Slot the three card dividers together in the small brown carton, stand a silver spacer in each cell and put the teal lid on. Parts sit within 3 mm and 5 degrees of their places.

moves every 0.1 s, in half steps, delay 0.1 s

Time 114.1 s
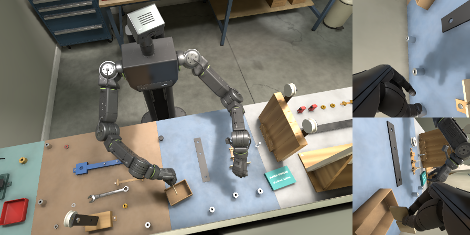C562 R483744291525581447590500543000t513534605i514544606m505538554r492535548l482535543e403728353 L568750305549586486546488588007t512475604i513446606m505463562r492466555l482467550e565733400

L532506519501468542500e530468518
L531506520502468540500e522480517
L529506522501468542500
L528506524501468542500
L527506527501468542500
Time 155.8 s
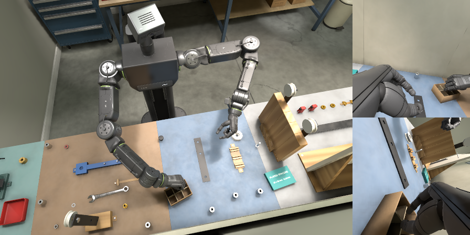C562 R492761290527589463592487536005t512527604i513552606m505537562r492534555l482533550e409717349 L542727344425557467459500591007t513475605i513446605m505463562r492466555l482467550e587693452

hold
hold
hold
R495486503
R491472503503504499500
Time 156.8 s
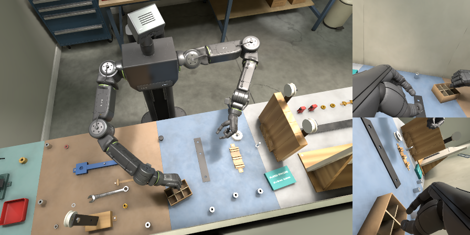C562 R487753291525591467595482524005t512527604i513552606m505537562r492534555l482533550e402713349 L542727344425557467459500591007t513475605i513446605m505463562r492466555l482467550e587693452

R432496502526542490500e430488509
R432496503526544490500
R430498503526544490500
R430498503526544490500
R430498503525544489500
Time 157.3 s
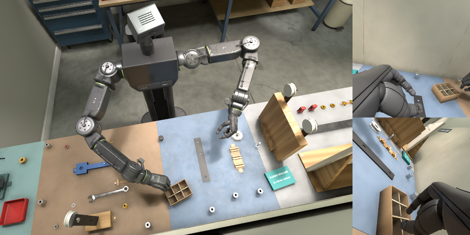C562 R474753291523594476596474491005t512527604i513552606m505537562r492534555l482533550e387710351 L542727344425557467459500591007t513475605i513446605m505463562r492466555l482467550e587693452

R431496505524546491500
R429496505521546492500e441466519
R429496505521548492500e443462522
R430498503519548492500e447462523
R429498505521548492500e450466524
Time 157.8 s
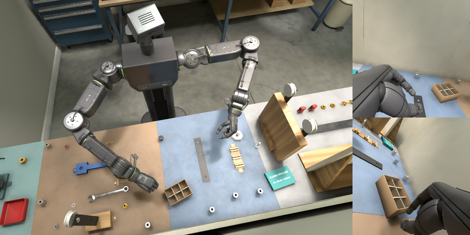C562 R460753291523596484586472456005t512527604i513552606m505537562r492534555l482533550e374705354 L542727344425557467459500591007t513475605i513446605m505463562r492466555l482467550e587693452

R429498505521546492500e457470522
R429498505521546492500
R429498505521548492500
R432498503519548492500
R432498503519548492500
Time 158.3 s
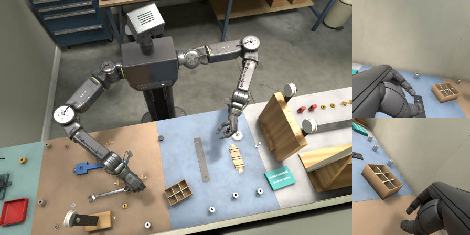C562 R446752292524597490565477428005t512527604i513552606m505537562r492534555l482533550e365699359 L542727344425557467459500591007t513475605i513446605m505463562r492466555l482467550e587692452

R429498505519548492500
R427498504517550493500
R425498505514550494500
R423498505512552495500
R423496505509552497500
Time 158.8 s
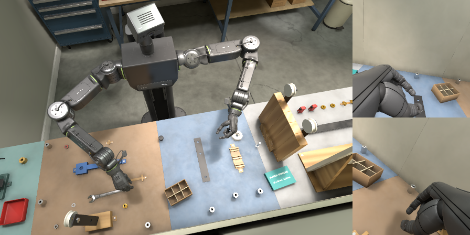C562 R431752293526596493535484408005t512527604i513552606m505537562r492534555l482533550e357699366 L542727344425557467459500591007t513475605i513446605m505463562r492466555l482467550e587692452

R422498507508552496500
R424498507508550496500
R422498507507550498500
R423498505509552499500e478494522
R423498505509552499500e484492518
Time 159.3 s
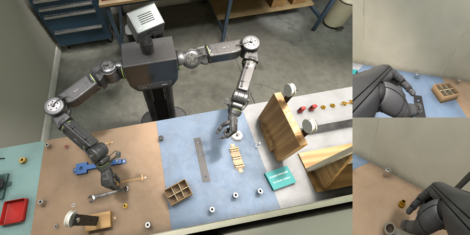C562 R416752293525596490500489401005t512527604i513552606m505537562r492534555l482533550e350700372 L542727344425557467459500591007t513475605i513446605m505463562r492466555l482467550e587692452

R423498505509552497500
R422498507508552496500
R418496507505552497500
R412498507503552499500
R405498508501552498500
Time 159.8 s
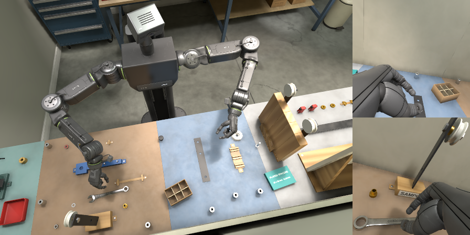C562 R400752294523596486464495407005t512527604i513552606m505537562r492534555l482533550e346699377 L542727344425557467459500591007t513475605i513446605m505463562r492466555l482467550e587693452

R401498508498552499500
R399498508498552499500
R396498509496552501500
R396498509496552499500
R394498508496552499500e485492520
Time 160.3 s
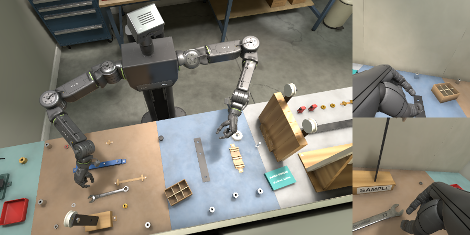C562 R380752295518596477434494425005t512527604i513552606m505537562r492534555l482533550e342700382 L542727344425557467459500591007t513475605i513446605m505463562r492466555l482467550e587693452

R386498508494552498500
R380498508495550496500
R371498509494548494500
R369498511492546491500
R386498510492538493500
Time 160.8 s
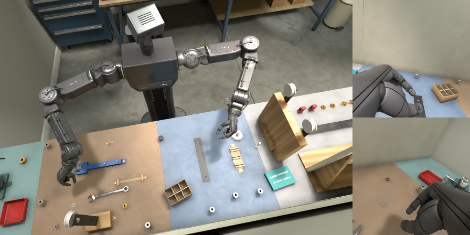C562 R356751296511594469412495453005t512527604i513552606m505537562r492534555l482533550e339699388 L542727344425557467459500591007t513475605i513446605m505463562r492466555l482467550e587693452

R413498508494528494500
R450498505495516496500
R476498503
hold
hold
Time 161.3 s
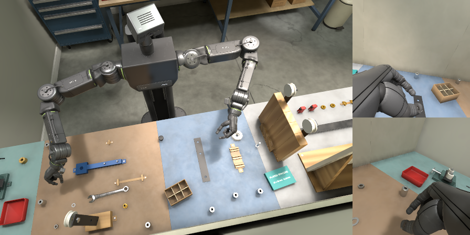C562 R342751297510593464405497468005t512527604i513552606m505537562r492534555l482533550e337700392 L542727344425557467459500591007t513475605i513446605m505463562r492466555l482467550e587693452

hold
hold
hold
R502498501
R504498501
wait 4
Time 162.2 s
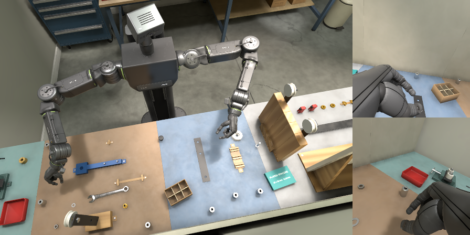C562 R342751296509593463405497468005t512527604i513552606m505537562r492534555l482533550e337700392 L542727344425557467459500591007t513475605i513446605m505463562r492466555l482467550e587693452

B499500503
B497501513
B495502528
B492502543
B489503555
B487503565
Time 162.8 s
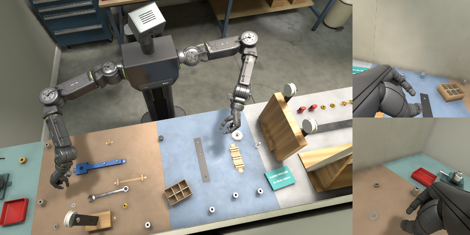C562 R354751290512593464408497461005t512527604i513552606m505537562r492534555l482533550e341700385 L549727353428557461452500588007t513475605i513446605m505463562r492466555l482467550e586693463

B486503572
B486503575
B486504574
B486504571
B487503565
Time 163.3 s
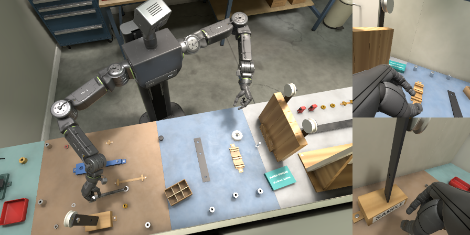C562 R398751277521593469421497439005t512527604i513552606m505537562r492534555l482533550e362700366 L571727387440557444432500573007t513475605i513446605m505463562r492466555l482467550e579693504

B490502555
B492502543
B495502529
B497501514
hold
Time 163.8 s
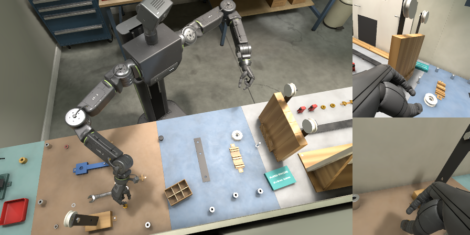C562 R431751275526593473434497425005t512527604i513552606m505537562r492534555l482533550e380700355 L581727415452557434419500559007t513475605i513446605m505463562r492466555l482467550e567693531

hold
hold
hold
hold
R509502490
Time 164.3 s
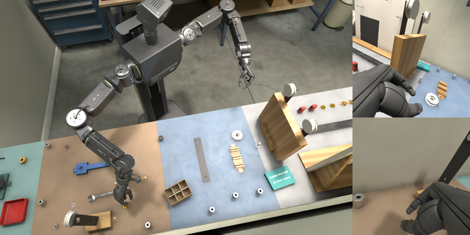C562 R432751275526593473434497425005t512527604i513552606m505537562r492534555l482533550e380700355 L581727416452557434419500559007t513475605i513446605m505463562r492466555l482467550e566693531

R521506473
R545512445
R563516421
R576520407
R578522405
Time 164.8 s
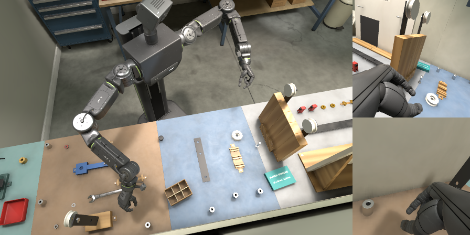C562 R439754266526593474434497425005t512527604i513552606m505537562r492534555l482533550e388701350 L581727416452557434419500559007t513475605i513446605m505463562r492466555l482467550e566693531

R567520423
R549518444497502501500
R529510469
hold
hold
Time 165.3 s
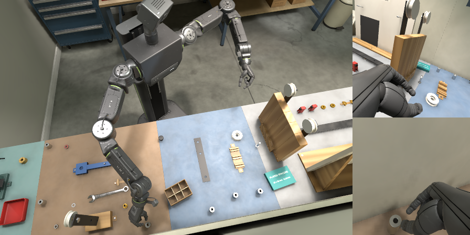C562 R450757252526593473434497425005t512527604i513552606m505537562r492534555l482533550e409704343 L581727416452557434419500559007t513475605i513446605m505463562r492466555l482467550e566693532

hold
hold
R500504500t500497500i499502500
R501510496t500492500i499508500
R504518495t500490500i499510500e520504498
R506526494e523508499
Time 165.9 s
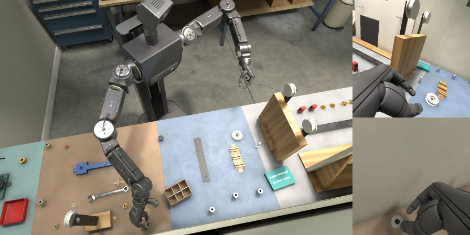C562 R451758252526593473434496425008t512524604i513554606m505537562r492534555l482533550e411705342 L581727416452557434419500559007t513475605i513446605m505463562r492466555l482467550e566693532

R509530492e530512497
R507532492e529516501
R506526494
R506520495
R503512499
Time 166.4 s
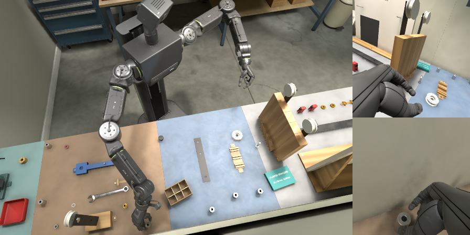C562 R452764250526593473434496425020t512517604i512562606m505537562r492534555l482533550e416707342 L581727416452557434419500559007t513475605i513446605m505463562r492466555l482467550e566693532

hold
hold
hold
Rt500503500i500496500
Rt500505500i500493500
hold
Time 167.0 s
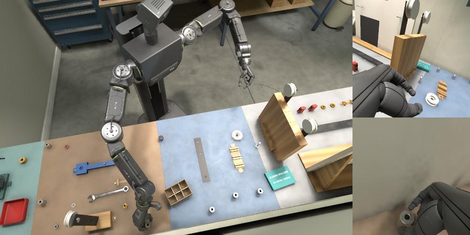C562 R453766250526593473434496425019t512517604i512562606m505537562r492534555l482533550e417708342 L581727416452557434419500559007t513475605i513446605m505463562r492466555l482467550e566693532

Rt500505500i500493500
Rt500504500i500493500
Rt501500500i500497499
Rt501504499i501493498m500500499
Rt501508498i502491497m500500497r500500497l500500498
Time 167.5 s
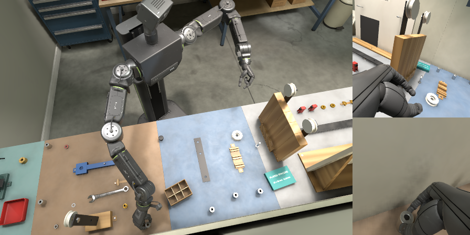C562 R453766250526593473434496425012t512521605i512555606m505537562r492534555l482533550e417708342 L581727416452557434419500559007t513475605i513446605m505463562r492466555l482467550e566693532

Ri501492498
Rt500509498i501492498m500500497l501500498
Rm500500497r500500498l501501498
Rr500500498
Rm500500497r500500498l500500498
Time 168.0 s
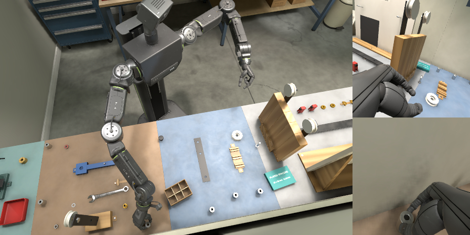C562 R453766250526593473434496425011t513522604i513554606m505537558r492534552l483533547e417708342 L581727416452557434419500559007t513475605i513446605m505463562r492466555l482467550e566693532

hold
Rm500500497r500500498l500500498
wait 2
R499490504 L499504496503500497500t500505500i500495500
R501480504r499501499l500501499 L502510488508502494500t500509500i500491500
R506456508499498497500 L508520475517504486500i500492500
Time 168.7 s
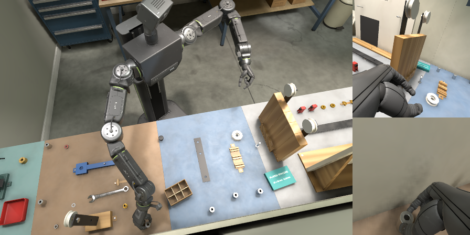C562 R453765250526593473434496425011t512522604i513554606m505537554r492534549l482534544e417708342 L581728416452558434419500559010t512477605i513444605m505463562r492466555l482467550e567693531

R515436513499496497500 L512530464523504480500
R536424531499490497500 L515540452529504476500
R558424548501484498500 L519546447533504470500
R584436567501478498500e480468502 L519548441535506469500
R598450580501474498500e492474499 L519550441537506470500
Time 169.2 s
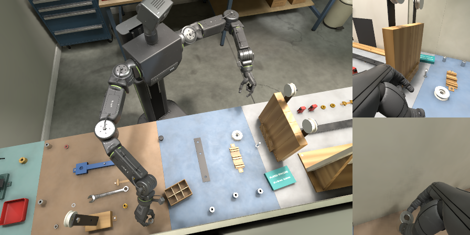C562 R459753255528592474438497422011t512522604i513554606m505537554r491535548l482535544e412703342 L584735407460575448421501562021t512484605i513437605m505463562r492466555l482467550e573704522

R610468590499472497500e503482497 L518548443537506470500
R615480593499470496500e511490497 L515544448534504473500
R617490594499468496500e520494496 L511534459526504477500
R619494595501468496500 L507522471518502483500
R619498595501468496500 L502512486
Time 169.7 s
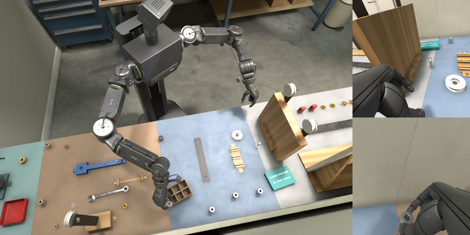C562 R482748272535591479454497411011t512522604i513554606m505537554r491535548l482535544e412700342 L588745397473591468424500565021t512484605i513437605m505463562r492466555l482467550e578716503

R618498597501470496500
R618498597499470496500 L498502499
R619498595499470496500e560502496
R617498594499468496500e561500499
R618498592499468496500e571500500
